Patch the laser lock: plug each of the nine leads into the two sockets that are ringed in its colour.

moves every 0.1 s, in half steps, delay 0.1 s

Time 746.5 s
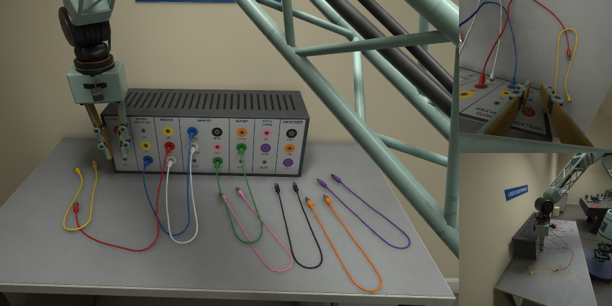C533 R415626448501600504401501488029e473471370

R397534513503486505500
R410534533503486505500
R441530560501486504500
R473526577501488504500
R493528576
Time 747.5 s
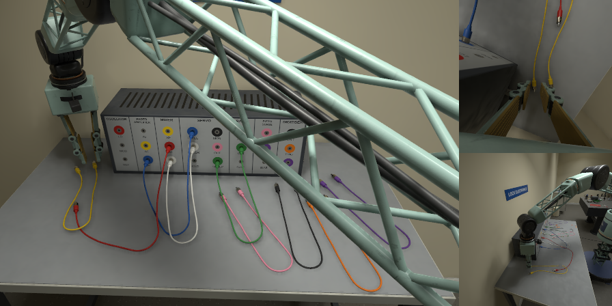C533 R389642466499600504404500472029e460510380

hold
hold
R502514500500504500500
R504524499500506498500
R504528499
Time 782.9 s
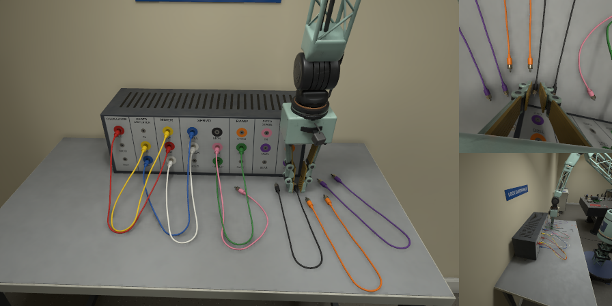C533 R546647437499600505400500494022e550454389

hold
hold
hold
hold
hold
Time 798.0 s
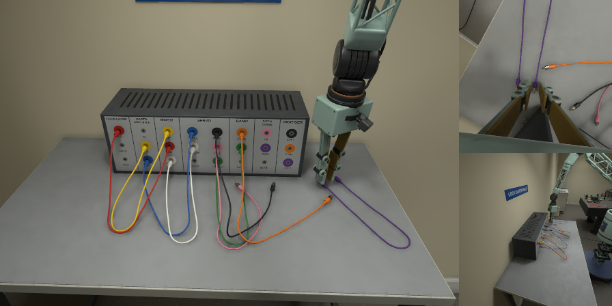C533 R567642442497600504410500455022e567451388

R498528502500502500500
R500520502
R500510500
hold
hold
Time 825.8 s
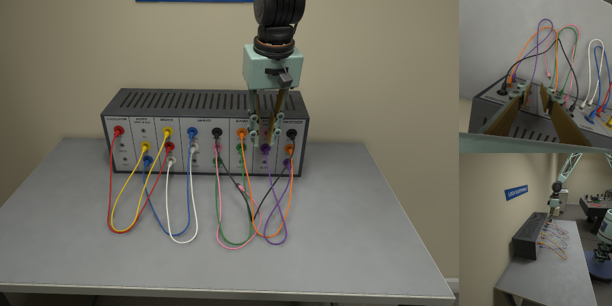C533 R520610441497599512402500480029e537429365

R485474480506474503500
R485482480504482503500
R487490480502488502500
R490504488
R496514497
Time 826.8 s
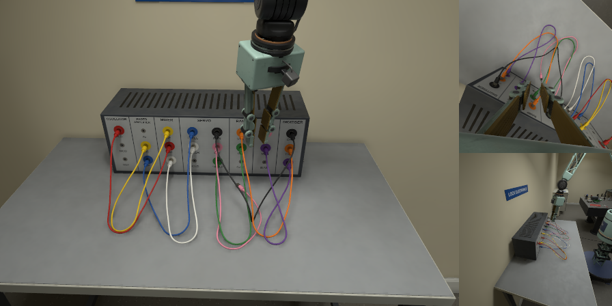C533 R515606434493598516409500459029e537424358

R500530498
R500558498
R500580498
R500600498
R500604498502502500516
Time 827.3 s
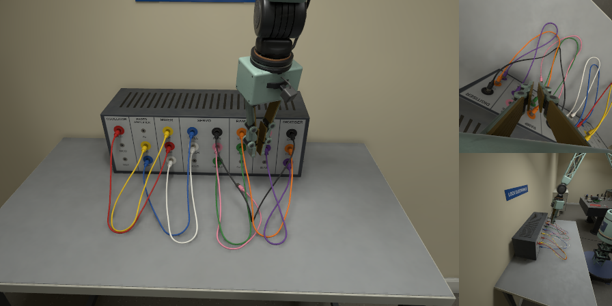C533 R515617434493599515409500459013e535430365

R498598498
R492584497
R478560499
R464534501
R464514501
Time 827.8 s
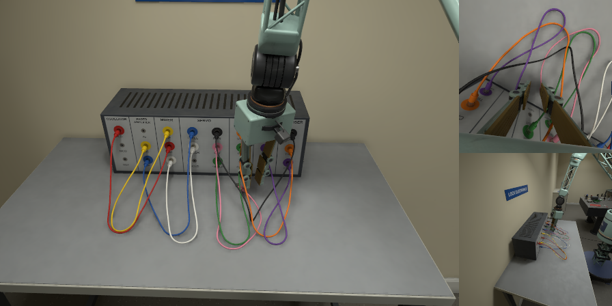C533 R513640434493598516408500460029e530447380

R474502500
R488498500500500500500
R494498501
hold
hold
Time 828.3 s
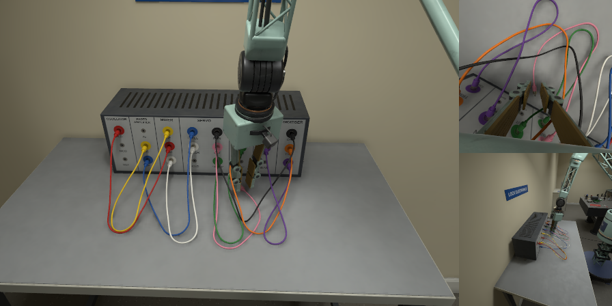C533 R508642434493598516408500460029e525448380

hold
R500512500
R500524502
R500528502
R502520500
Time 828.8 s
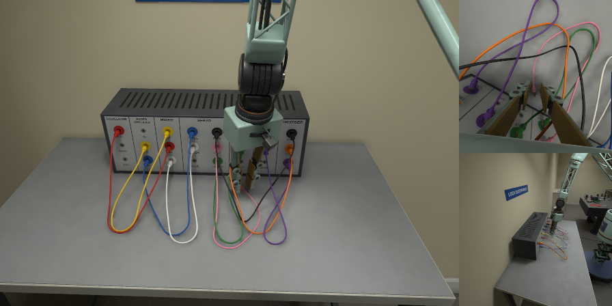C533 R507644434493598516408500460029e525450382

R502510500
hold
hold
R500502500500500500471
hold
hold
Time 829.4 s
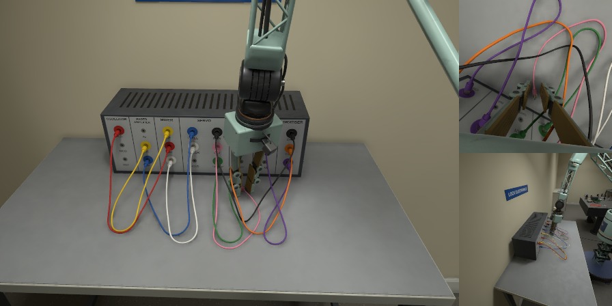C533 R508647434493598516408500460029e524452383

hold
hold
hold
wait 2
R504488501
R510478499
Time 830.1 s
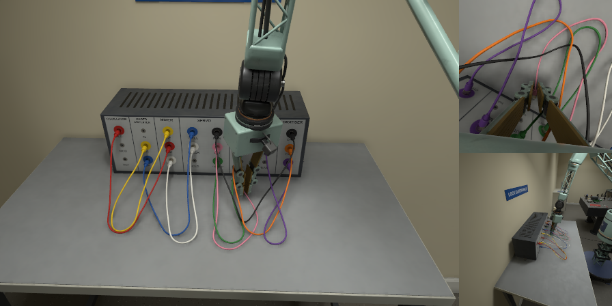C533 R508647434493598516408500460012e524453383

R529476496
R541478498
R535460499
R518438499498502500500
R507430495498512498500
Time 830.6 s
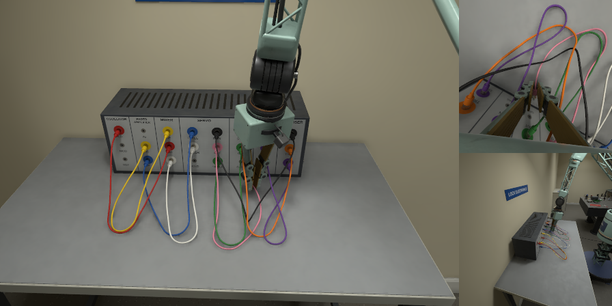C533 R514640434492598516408500460012e531446380

R504436499498522498500
R504436501498530498500
R506428503498534500500
R509428505498536500500
R517434511498536500500
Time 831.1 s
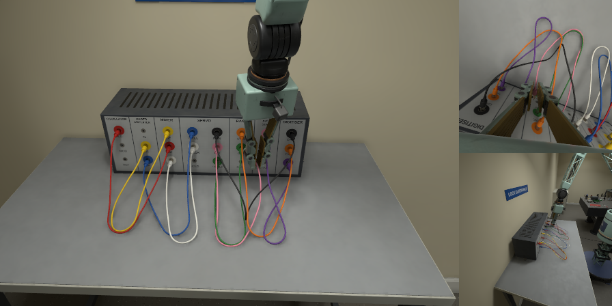C533 R516622434496598517402500480012e532433368

R524450518498530500500
R535468523498522500500
R533486525500512498500
R519496523
R506500515500502498500
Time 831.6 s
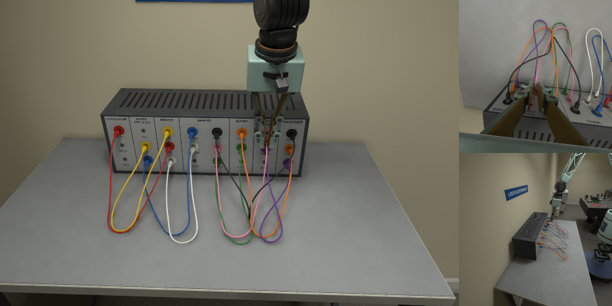C533 R523610438500599516400499503012e537427362

R501500508
hold
hold
hold
R502500502502500500500
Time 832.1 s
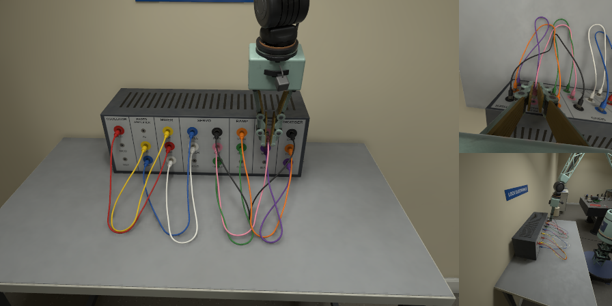C533 R523610440501599516400500504012e537428363

R501500508
R500500512
R500500514
R502500516
R501500518504500501500
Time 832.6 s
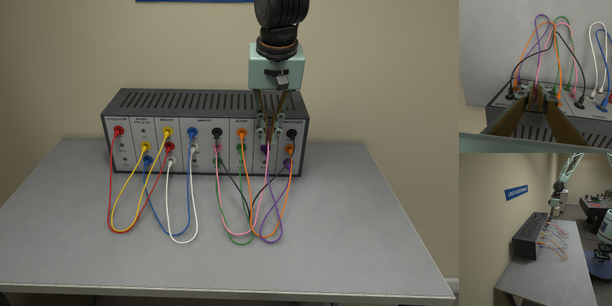C533 R524610442501599516400500504012e537429364

R501500520
R501500522506500501500
R499500522
R499500518
hold
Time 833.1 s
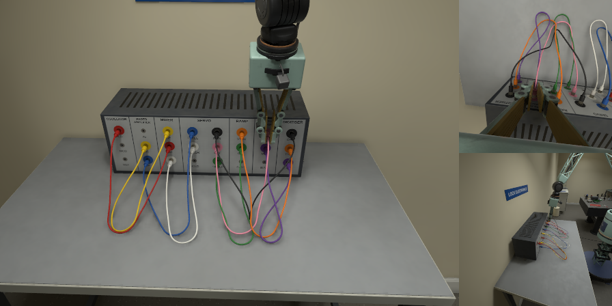C533 R524610444500599516400500504012e538430365

hold
R499498508
R500498502500500500510
R500498500
hold
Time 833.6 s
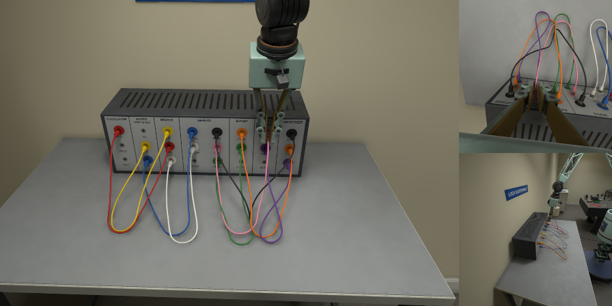C533 R524610444500599516400500504012e538429365

hold
hold
R499488494
R498474484
R492458460
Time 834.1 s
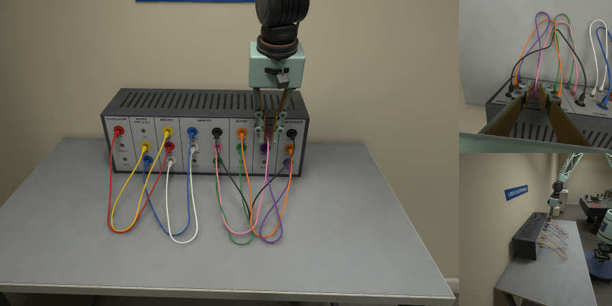C533 R524608443500599516400500504022e538427362

R483450439498500500540
R477442424496500499540
R477444420496500499540
R480454428494500499540
R482464443494500499540
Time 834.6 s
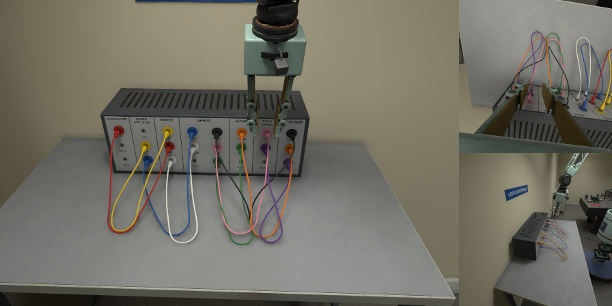C533 R519596428501599517400500504048e537417348

R489478462494500501540
R493486477496500501540
R497494490498500502540
R498500498498500500500
hold
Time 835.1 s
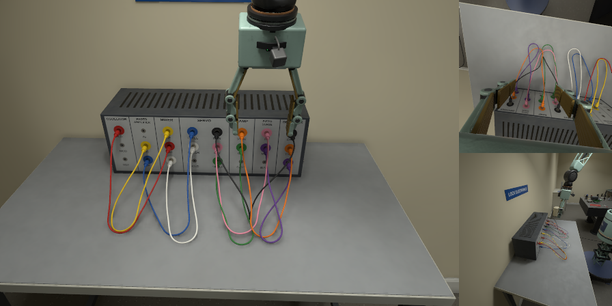C533 R517590419500599515400500503119e536411339

hold
hold
hold
hold
hold
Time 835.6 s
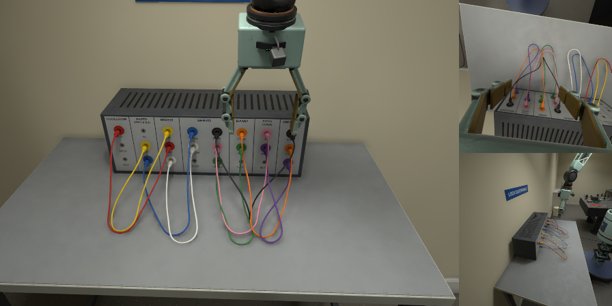C533 R517590419501599514400500503131e536411340

hold
hold
hold
hold
hold
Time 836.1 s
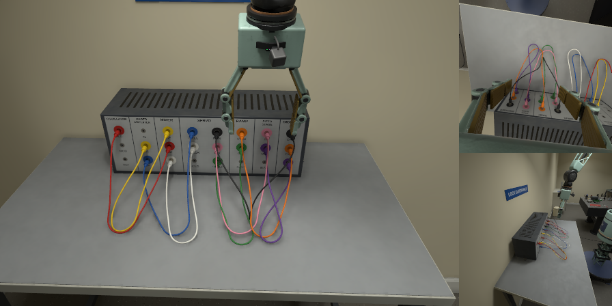C533 R517590419501599514400500503131e536411340

done
